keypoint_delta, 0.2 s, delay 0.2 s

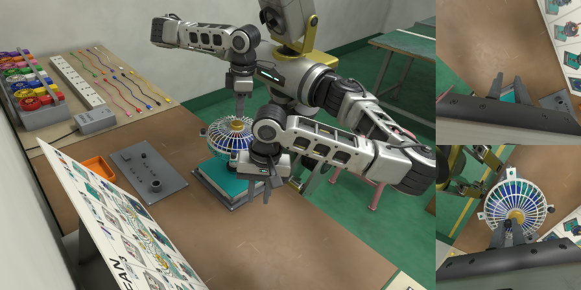R 73 465 757, 0 100 0, 0 0 -100, 15. L 107 537 490, 0 100 0, -99 0 12, 24. Base. Camera 718, 1 62 79, 100 -2 0

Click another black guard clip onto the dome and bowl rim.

R582527474504500484499500514 L500500500 B500500500
